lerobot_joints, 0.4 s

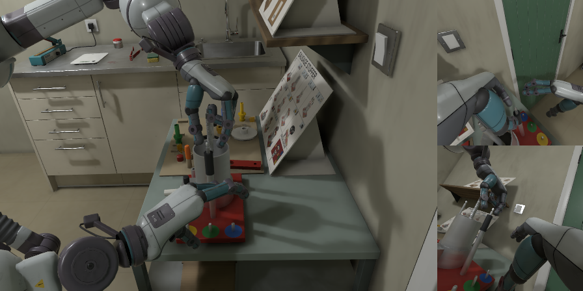R joints 85 67 -69 104 37 1 48, 823 -255 973, 53 51 -67, 63 28 72, 119, tips 21 -14 152, 30 130 154, 6 130 154. L joints 142 23 -112 92 89 -40 62, 815 -127 1082, -10 -32 -94, -95 32 -1, 16, tips 22 -32 153, 23 -82 154, 9 -55 82. Torso joints 408. Base. Camera 875 -734 1419, -6 86 -51, 100 4 -6
{"right_j1.pos": 85.5, "right_j2.pos": 67.2, "right_j3.pos": -68.6, "right_j4.pos": 103.6, "right_j5.pos": 36.9, "right_j6.pos": 1.5, "right_j7.pos": 48.2, "right_grip.pos": 100, "right_thumb_x.pos": 21.3, "right_thumb_y.pos": -13.6, "right_thumb_z.pos": 151.9, "right_index_x.pos": 29.9, "right_index_y.pos": 129.7, "right_index_z.pos": 153.6, "right_middle_x.pos": 5.8, "right_middle_y.pos": 130.3, "right_middle_z.pos": 154.5, "left_j1.pos": 141.7, "left_j2.pos": 23.1, "left_j3.pos": -111.8, "left_j4.pos": 91.8, "left_j5.pos": 89.1, "left_j6.pos": -39.7, "left_j7.pos": 62.3, "left_grip.pos": 13, "left_thumb_x.pos": 22.0, "left_thumb_y.pos": -32.4, "left_thumb_z.pos": 153.1, "left_index_x.pos": 23.2, "left_index_y.pos": -82.5, "left_index_z.pos": 154.4, "left_middle_x.pos": 8.8, "left_middle_y.pos": -54.9, "left_middle_z.pos": 81.6, "t1.pos": 407.8, "forward.pos": 0.0, "left.pos": 0.0, "turn_left.pos": 0.0}

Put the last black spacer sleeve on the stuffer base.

{"right_j1.pos": 85.6, "right_j2.pos": 67.2, "right_j3.pos": -68.6, "right_j4.pos": 103.6, "right_j5.pos": 36.9, "right_j6.pos": 1.4, "right_j7.pos": 48.2, "right_grip.pos": 100, "right_thumb_x.pos": 21.2, "right_thumb_y.pos": -13.5, "right_thumb_z.pos": 151.9, "right_index_x.pos": 30.0, "right_index_y.pos": 129.5, "right_index_z.pos": 153.6, "right_middle_x.pos": 5.7, "right_middle_y.pos": 130.2, "right_middle_z.pos": 154.5, "left_j1.pos": 149.1, "left_j2.pos": 29.7, "left_j3.pos": -113.7, "left_j4.pos": 98.5, "left_j5.pos": 86.0, "left_j6.pos": -44.7, "left_j7.pos": 74.0, "left_grip.pos": 23, "left_thumb_x.pos": 21.0, "left_thumb_y.pos": -24.9, "left_thumb_z.pos": 153.1, "left_index_x.pos": 22.2, "left_index_y.pos": -91.5, "left_index_z.pos": 154.4, "left_middle_x.pos": 8.8, "left_middle_y.pos": -54.5, "left_middle_z.pos": 91.8, "t1.pos": 407.4, "forward.pos": 0.1, "left.pos": 0.1, "turn_left.pos": 0.0}
